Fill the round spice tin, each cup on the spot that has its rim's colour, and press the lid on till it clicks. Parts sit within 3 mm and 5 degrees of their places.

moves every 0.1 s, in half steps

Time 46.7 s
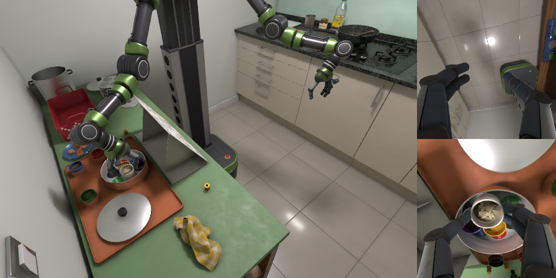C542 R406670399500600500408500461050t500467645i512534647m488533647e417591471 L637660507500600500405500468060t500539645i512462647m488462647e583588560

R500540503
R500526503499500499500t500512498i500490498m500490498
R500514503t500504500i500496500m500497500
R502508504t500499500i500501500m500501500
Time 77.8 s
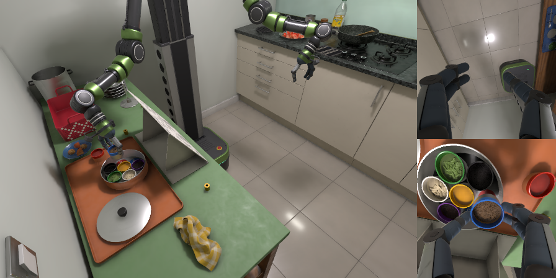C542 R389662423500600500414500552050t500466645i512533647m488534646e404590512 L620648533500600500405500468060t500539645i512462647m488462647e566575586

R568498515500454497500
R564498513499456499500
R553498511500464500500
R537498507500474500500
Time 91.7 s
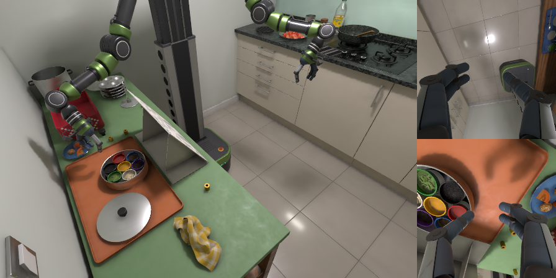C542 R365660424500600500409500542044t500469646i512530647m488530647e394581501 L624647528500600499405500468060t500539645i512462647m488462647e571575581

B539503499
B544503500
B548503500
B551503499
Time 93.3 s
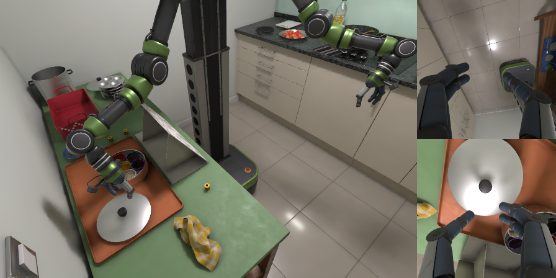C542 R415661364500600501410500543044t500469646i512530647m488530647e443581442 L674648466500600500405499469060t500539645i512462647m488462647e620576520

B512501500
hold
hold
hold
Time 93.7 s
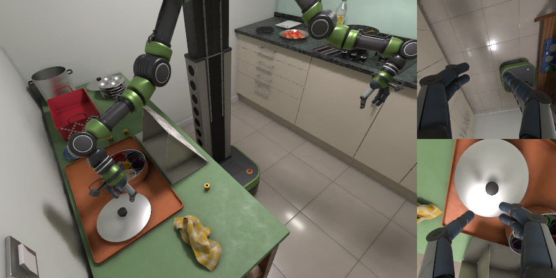C542 R417661362500600501410500543044t500469646i512530647m488530647e445581440 L676648464500600500405499469060t500539645i512462647m488462647e622576518

hold
hold
hold
hold
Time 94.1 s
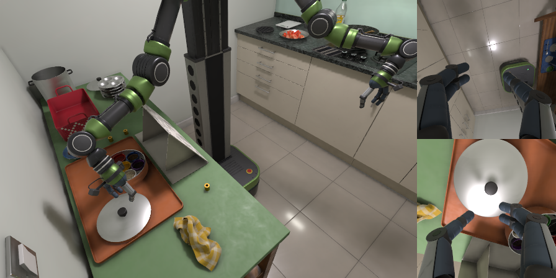C542 R416660362500600500410500543044t500469646i512530647m488530647e445581440 L676647464500600500405500469060t500539645i512462647m488462647e623575518

hold
hold
hold
R499500501500506500500
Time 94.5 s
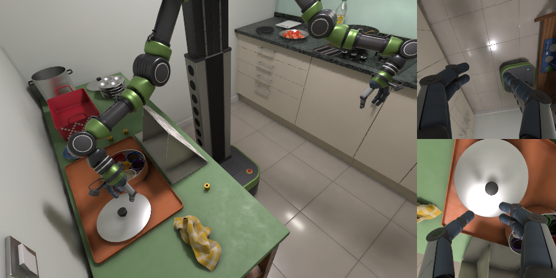C542 R417661362500600501410500543044t500469646i512530647m488530647e445581440 L676648464500600500405500469060t500539645i512462647m488462647e622575518

R499502499500514500500
R496506496500526500500
R491510495499536501500
R488512495499544501500
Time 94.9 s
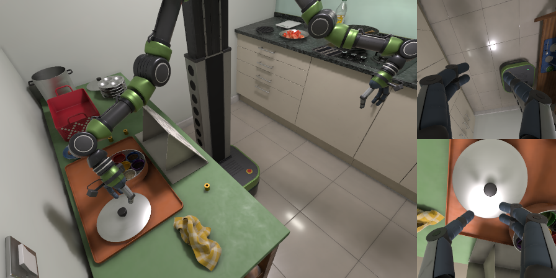C542 R416662361500600501416500554044t500469646i512530647m488530647e446582440 L676648464500600500405500469060t500539645i512462647m488462647e623575518

R488512495499548501500
R488514495500548500500
R488514495500548500500
R488514492499548501500
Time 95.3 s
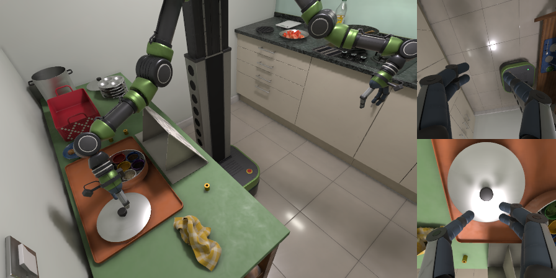C542 R414664360500600501434500575044t500469646i512530647m488530647e447584442 L676648464500600500405500469060t500539645i512462647m488462647e623575518

R488514492499548501500
R488514492499548501500
R490514493497548500500
R490514493497548500500 L500498503
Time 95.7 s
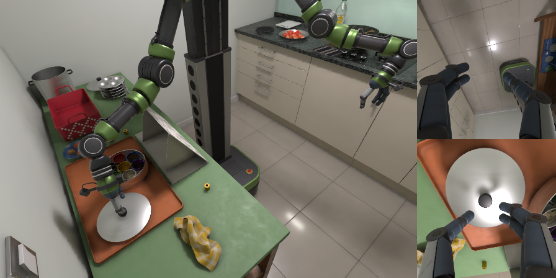C542 R412667358500600501458500591044t500469646i512530647m488530647e448585444 L676648464500600500405500469060t500539645i512462647m488462647e623575518

R490512493499546501500
R491508495499538501500
R494506497499526501500
R497506500500514500500
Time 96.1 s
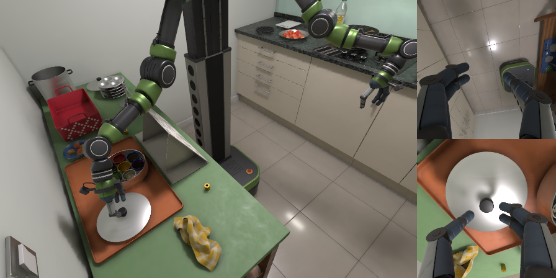C542 R410669357500600500481500598044t500469646i512530647m488530647e449586444 L676648464500600500405500469060t500539645i512462647m488462647e623575518

R499506501500506500500
hold
hold
hold
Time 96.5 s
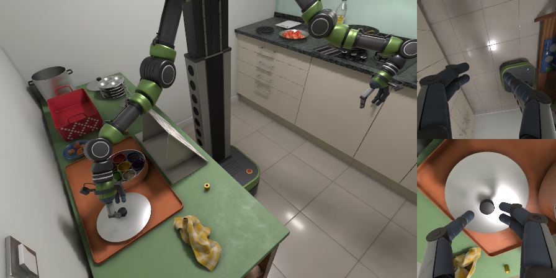C542 R410671356500600500483500599044t500469646i512530647m488530647e449586444 L676648464500600500405500469060t500539645i512462647m488462647e623575518

R499510504
R499522507
R499532507
R499534504t500504500i500495500m500496500
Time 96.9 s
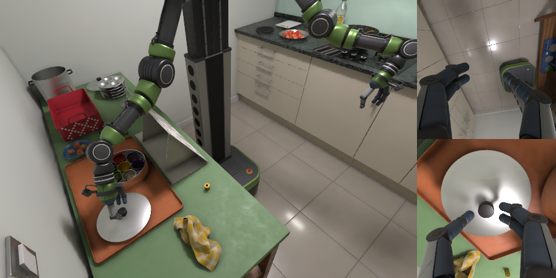C542 R410674357500600500483500599044t500469646i512530647m488530647e448585443 L676648464500600500405500469060t500539645i512462647m488462647e623575518

R500526503t500512500i500487500m500488500
R500514503t500512500m500488500
R500506503t500512500i500487500m500488500
Rt500502499i500499499m500500499
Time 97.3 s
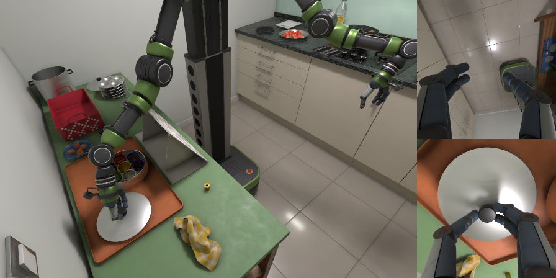C542 R410677357500600500483500599024t500479646i512519648m488520647e447583440 L676648464500600500405500469060t500539645i512462647m488462647e623575518

R502500504t500512494i500492496m500492496
R502498504t500523488i500484492m500483492
R500484503t500527486i500479491m500479491
R499462504500498500500
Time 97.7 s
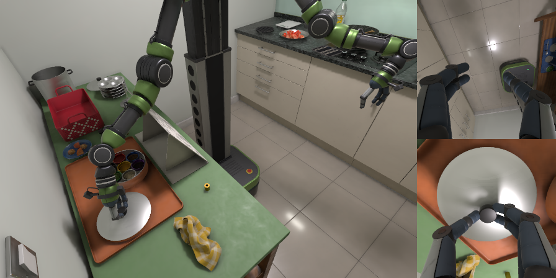C542 R410677357500600500483500599021t500482644i512519646m488520646e447583441 L676648464500600500405500469060t500539645i512462647m488462647e623575518

R496432516500492500500t500526487i500477491m500477491
R493412531500482500500
R489416553500470500500
R485436566500462500500
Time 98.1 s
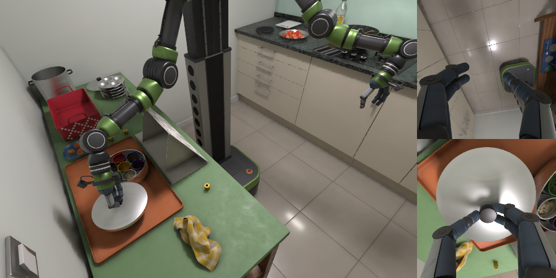C542 R408664362500600500472500596021t500482644i512519646m488520646e450589449 L676648464500600500405500469060t500539645i512462647m488462647e623575518

R483462574500456500500
R481480576500454500500
R481492576500454500500
R480496577501454499500
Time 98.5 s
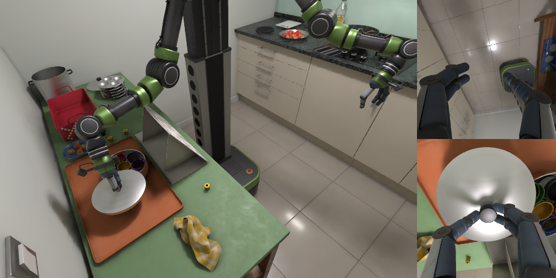C542 R405660375499600500447500585021t500482644i512519646m488520646e450592456 L676648464500600500405500469060t500539645i512462647m488462647e623575518

R481496576501454499500
R480496577501454499500
R483498577500454500500
R480498577500454500500
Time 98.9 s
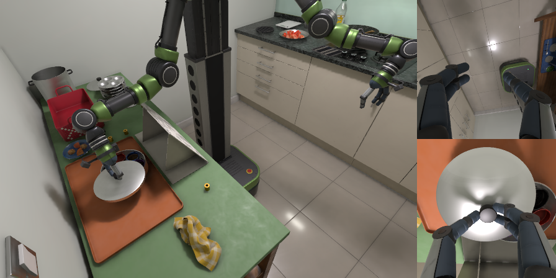C542 R402660388500600500426500568021t500482644i512519646m488520646e449594461 L676648464500600500405500469060t500539645i512462647m488462647e623575518

R481498576500454500500
R483498571501456499500
R486498558501466499500t500525489i500477490
R490498543501476499500
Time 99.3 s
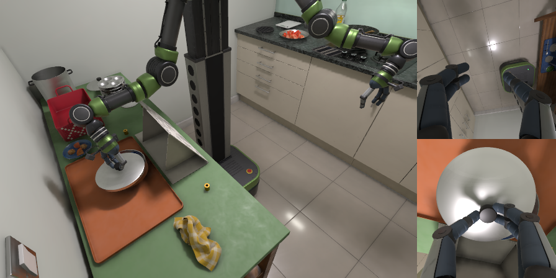C542 R399661399500600500412500548021t500482644i512519646m488520646e448594464 L676648464500600500405500469060t500539645i512462647m488462647e623575517

R494500524500486500500
R498504511
R499506504
R500506503
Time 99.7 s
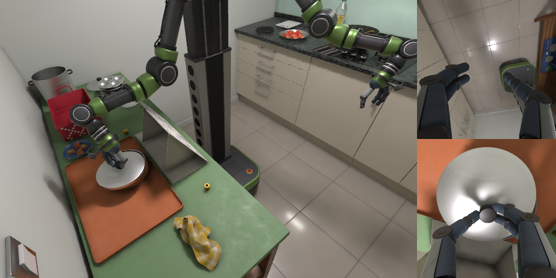C542 R399662401500600500410500544021t500481644i512519646m488520646e448594465 L676648464500600500405500469060t500539645i512462647m488462647e623575517

R500504503
R500504503
hold
hold
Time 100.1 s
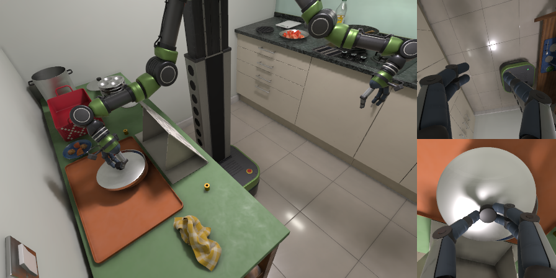C542 R399663401500600500410500544021t500481644i512519646m488520646e448594464 L676648464500600500405500469060t500539645i512462647m488462647e623575517

hold
R496496521503500503500
R493496540504500507500
R489498553
R490498551
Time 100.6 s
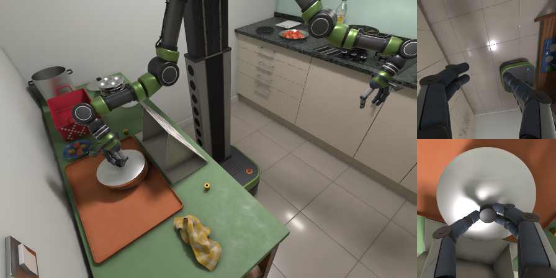C542 R398663405498600501410497544021t500481644i512519646m488520646e449596467 L676648464500600500405500469060t500539645i512462647m488462647e623575517

R493500540
R495502528
hold
hold
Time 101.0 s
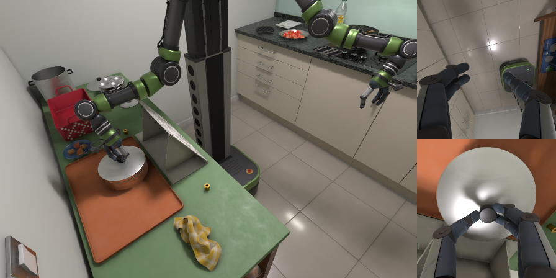C542 R397663411497600502410497544021t500481644i512519646m488520646e451597470 L676648464500600500405500469060t500539645i512462647m488462647e623575517

hold
R499498501
R499500501
R500502503
R500506503
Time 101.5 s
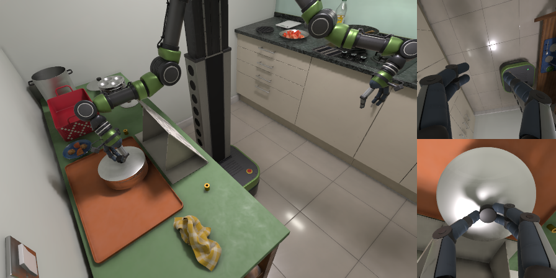C542 R397664411497600502410497544021t500481644i512519646m488520646e450596469 L676648464500600500405500469060t500539645i512462647m488462647e623575517

R500510503
R500512503
R500512503
R500512503
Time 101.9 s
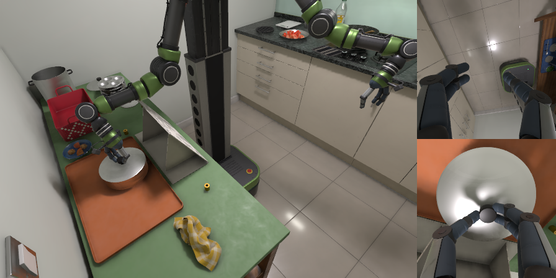C542 R397666411497600502410497544021t500481644i512519646m488520646e450596469 L676648464500600500405500469060t500539645i512462647m488462647e623575517

R500512503
R500512503
R500512503
R500514503
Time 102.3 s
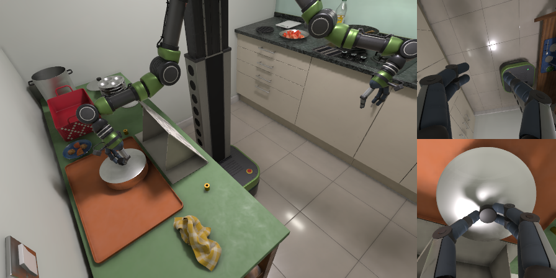C542 R397667411497600502410497544021t500481644i512519646m488520646e450596469 L676648464500600500405499469060t500539645i512462647m488462647e623575517

R500520503
R500524503
R500528503
R500532503t500526487i500478491m500478492
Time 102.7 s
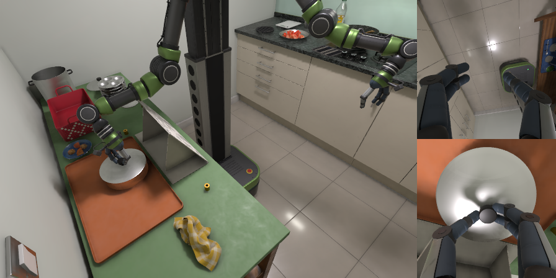C542 R397668411497600501410496544021t500481644i512518646m488520646e450596469 L676648464499600499405499469060t500539645i512462647m488462647e623575517

R499536501
R499540501
R497502500
hold
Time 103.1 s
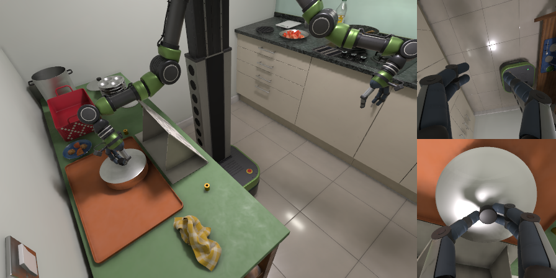C542 R397668411496600501410496544020t500482643i512519645m488520646e449596469 L677648465499600499405499469060t500539645i512462647m488462647e623575517

hold
hold
hold
hold
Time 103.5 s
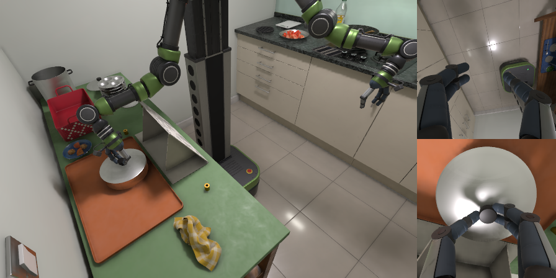C542 R397668411497600502410496544021t500482643i512519646m488520646e450596469 L676648464500600500405499469060t500539645i512462647m488462647e623575517

R499498501
R499494501
R499494501
hold
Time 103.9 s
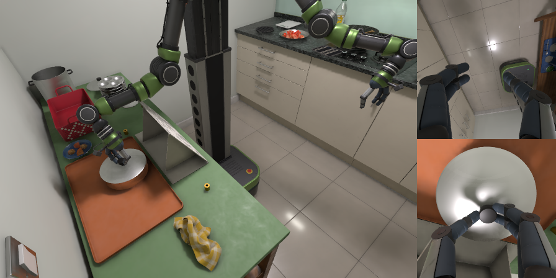C542 R397668411497600502410497544021t500481643i512519646m488520646e450596469 L676648464500600500405500469060t500539645i512462647m488462647e623575517

R499494501500500500500
hold
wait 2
R499496501t500514495i500489496m500488496
R499498501t500499500i500499500m500499500
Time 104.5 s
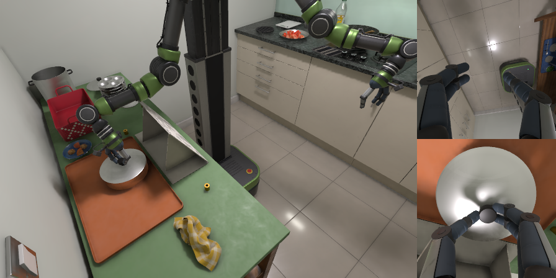C542 R397668411497600502410496544021t500481643i512519646m488520646e450596469 L676648464500600500405500469060t500539645i512462647m488462647e623575517

Rt500499500i500501500m500501500
Rt500498500i500503500m500503500
Rt500498500i500504500m500504500
Rt500492501i500510500m500509500
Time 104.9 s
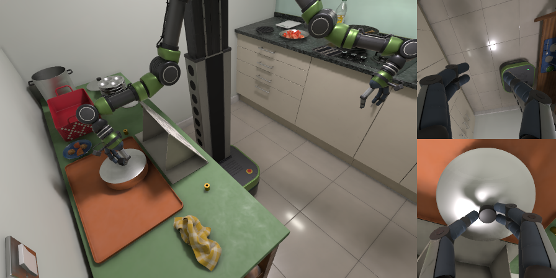C542 R396668411497600502410496544028t500477644i512522646m488524647e450596469 L676648464500600500405500469060t500539645i512462647m488462647e623575517

Rt500486501i500512500m500511500
R500498503t500489501
R500486503i500506500
R500470503
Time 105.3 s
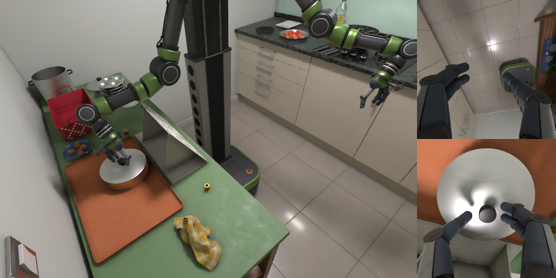C542 R396667411497600502410496544050t500466645i512533646m488533647e450596469 L676648464500600500405500469060t500539645i512462647m488462647e623575517

R499446501
R497428500
R491414495
R487414491
